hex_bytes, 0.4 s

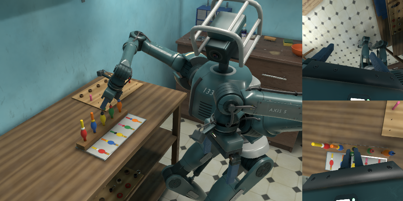R -229 673 1042, -49 87 11, 22 0 98, 11. L 175 541 536, 0 100 0, -33 0 94, 110. Base. Camera 822, -1 53 85, 100 2 0

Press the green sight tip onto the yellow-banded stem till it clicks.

85A81184A800800800FFE800800800800800800000800800800
